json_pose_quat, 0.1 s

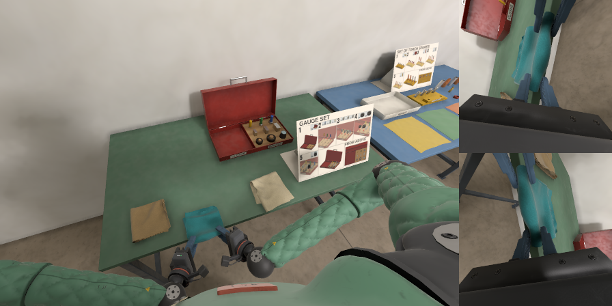R 399 -48 14, 74 49 -45, 50 5 87, 22. L 386 59 14, 82 -35 -45, -49 -4 -87, 20. Base. Head -14 49. Camera 135 -20 795, 64 -16 -75, -25 -97 0
{"right": {"position": [0.399, -0.048, 0.014], "rotation": [0.192, 0.490, 0.698, 0.486], "gripper": 0.022}, "left": {"position": [0.386, 0.059, 0.014], "rotation": [0.235, -0.549, 0.651, -0.469], "gripper": 0.020}, "base": [0.000, 0.000, 0.000], "head": [-0.249, 0.849]}

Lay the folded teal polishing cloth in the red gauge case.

{"right": {"position": [0.398, -0.049, 0.014], "rotation": [0.193, 0.490, 0.698, 0.486], "gripper": 0.014}, "left": {"gripper": 0.014}}
